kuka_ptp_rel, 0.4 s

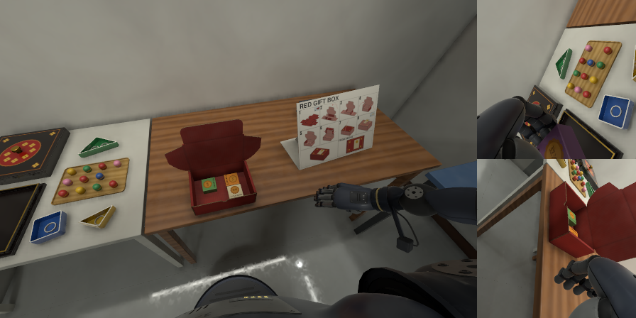R joints 18 100 -66 124 -46 9 79, 330 -356 915, 29 -8 -95, 36 93 3, 84, tips 15 -3 124, 21 96 125, 4 97 125, -13 96 122, -27 95 107. L joints 133 123 -106 95 84 -75 -50, 312 684 1091, 9 29 -95, -96 28 0, 53, tips 15 -12 124, 21 -80 125, 4 -80 125, -13 -81 122, -27 -76 109. Torso joints 783. Base. Head -9 52. Camera 123 -10 1488, 61 -9 -78, -15 -99 0

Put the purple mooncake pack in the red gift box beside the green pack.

R: PTP_REL {A1 0.86, A2 0.23, A3 -0.96, A4 0.12, A5 0.82, A6 0.03, A7 -0.97}
R: GRIP(83.8)
L: PTP_REL {A1 -0.04, A2 -0.02, A3 -0.04, A4 -0.13, A5 0.08, A6 0.10, A7 -0.11}
L: GRIP(37.7)
SET_base({forward -7.7, left -0.1, turn_left 1.26})
